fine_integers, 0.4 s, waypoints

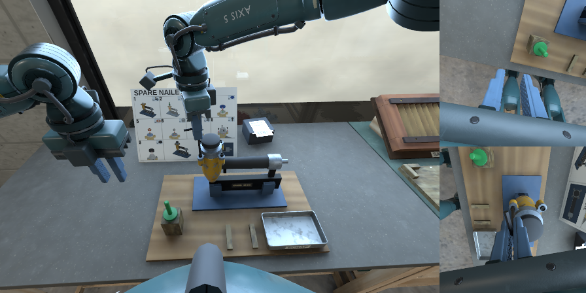R 472 31 310, -1 0 -100, 97 23 -1, 4. L 367 201 290, 1 -1 -100, 0 -100 1, 24. Base. Head -3 42. Camera 112 -4 591, 74 -4 -67, -5 -100 0
47152,3124,30980,-19466,-24592,144,432,36657,20123,28995,31328,63,97,2371,0,0,0,-522,7389

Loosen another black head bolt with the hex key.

47064,3047,30889,-6324,-30713,35,36,36678,20129,29030,31330,65,94,2371,-23,8,0,-524,7388
